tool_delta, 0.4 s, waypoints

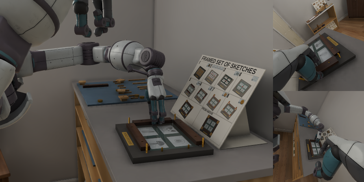R -96 44 681, 0 100 0, 38 0 93, 16, tips 24 32 133, 26 84 135, 8 55 93. L 72 387 1115, 0 100 0, -22 0 98, 26, tips 21 -34 153, 29 -81 155, 5 -81 154. Base. Camera 427, 0 24 97, 100 0 0

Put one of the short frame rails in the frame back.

R500500500500500500501t500500500m500500500 L500500501500500500510t500506500i500494500m500494500 B500500500
